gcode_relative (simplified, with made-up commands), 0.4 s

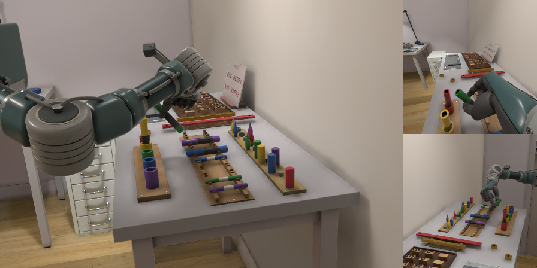R 467 43 926, -50 36 -79, 37 91 18, 6, tips 15 31 124, 16 59 126, 7 45 62, -10 43 56, -22 42 51. Base. Camera 526 -985 1177, 3 95 -30, 100 -5 -7

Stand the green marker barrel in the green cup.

G91 G1 X-20.5 Y-43.6 Z12.2 A3.9 B14.9 C-6.3 S0.0
